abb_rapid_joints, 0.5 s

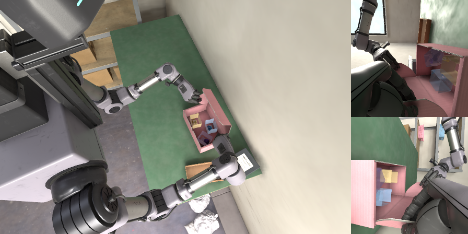R joints 11 4 96 60 -78 -124, 548 -125 172, 71 32 -63, -36 93 6, 0, tips 14 37 123, 21 50 124, 5 55 124, -12 43 56, -28 40 51. L joints 9 6 98 61 -76 -123, 544 138 173, 73 -29 -62, 33 94 -6, 0, tips 16 -38 123, 21 -52 125, 5 -52 123, -12 -43 56, -28 -41 51. Torso joints 634. Base. Camera 219 -311 1057, 17 41 -90, 90 -44 -3
T_ROB_R: MoveAbsJ [11.1,3.8,96.4,59.7,-78.4,-124.4], vmax, fine, tool0;
T_ROB_R: g_MoveTo 0.0;
T_ROB_R: Set_thumb [13.7,37.2,123.0];
T_ROB_R: Set_index [20.6,49.5,123.8];
T_ROB_R: Set_middle [5.0,54.8,123.6];
T_ROB_R: Set_ring [-11.8,42.7,55.7];
T_ROB_R: Set_little [-27.7,40.1,50.6];
T_ROB_L: MoveAbsJ [9.4,5.7,98.4,60.8,-76.3,-123.0], vmax, fine, tool0;
T_ROB_L: g_MoveTo 0.0;
T_ROB_L: Set_thumb [15.6,-38.3,122.9];
T_ROB_L: Set_index [20.8,-51.5,124.7];
T_ROB_L: Set_middle [5.0,-51.6,123.1];
T_ROB_L: Set_ring [-11.8,-43.1,55.5];
T_ROB_L: Set_little [-27.9,-40.6,50.6];
Set_torso [633.9];
Set_base [0.0,0.0,0.0];

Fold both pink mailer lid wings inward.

T_ROB_R: MoveAbsJ [-1.4,2.1,99.1,69.4,-58.5,-140.8], vmax, fine, tool0;
T_ROB_R: Set_thumb [17.4,50.7,118.7];
T_ROB_R: Set_index [20.7,45.6,122.2];
T_ROB_R: Set_middle [5.0,49.7,121.1];
T_ROB_R: Set_ring [-11.6,42.1,56.2];
T_ROB_R: Set_little [-27.4,39.5,51.1];
T_ROB_L: MoveAbsJ [-3.4,2.7,101.3,69.2,-55.5,-139.0], vmax, fine, tool0;
T_ROB_L: Set_thumb [16.9,-50.3,118.7];
T_ROB_L: Set_index [19.8,-41.4,120.7];
T_ROB_L: Set_middle [5.0,-48.5,121.7];
T_ROB_L: Set_ring [-11.7,-43.2,55.4];
T_ROB_L: Set_little [-27.5,-40.3,51.0];
